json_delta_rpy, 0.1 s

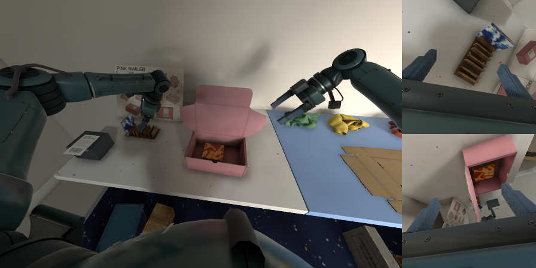R 586 -163 223, -6 61 -79, -100 -3 5, 108. L 529 391 144, -6 58 -81, 88 42 24, 108. Base. Head 13 42. Camera 111 19 494, 72 17 -67, 23 -97 0

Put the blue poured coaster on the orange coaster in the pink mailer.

{"left": {"position": {"x": 12.3, "y": 21.8, "z": -7.0}, "rotation": {"roll": 3.6, "pitch": 4.8, "yaw": -4.0}}}
